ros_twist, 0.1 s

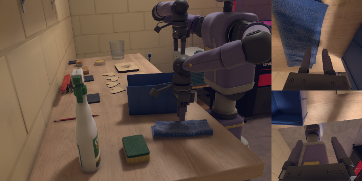R 219 -61 213, 0 0 -100, 0 -100 0, 68. L 317 202 36, 1 3 -100, -17 -99 -3, 25. Camera 598 838 408, -18 -91 -37, -98 21 -5

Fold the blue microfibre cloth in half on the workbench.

right_twist: {linear: {x: 0.000, y: 0.000, z: 0.000}, angular: {x: 0.00, y: 0.00, z: 0.00}}
right_gripper: {position: 0.068}
left_twist: {linear: {x: 0.006, y: -0.005, z: -0.056}, angular: {x: -0.04, y: -0.01, z: 0.00}}
left_gripper: {position: 0.025}
